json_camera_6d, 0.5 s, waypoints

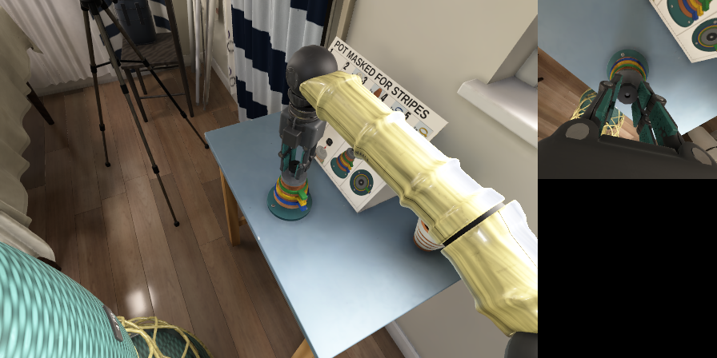R 62 -35 668, -5 63 77, 81 48 -34, 28. Camera 1413, 4 -62 -78
{"arm": {"position": [0.062, -0.035, 0.668], "rotation": [0.582, -0.612, 0.535, 0.812, 0.476, -0.339], "gripper": 0.028}}

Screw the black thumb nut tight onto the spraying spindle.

{"arm": {"position": [0.063, -0.035, 0.668], "rotation": [0.921, -0.274, 0.276, 0.387, 0.725, -0.570], "gripper": 0.018}}
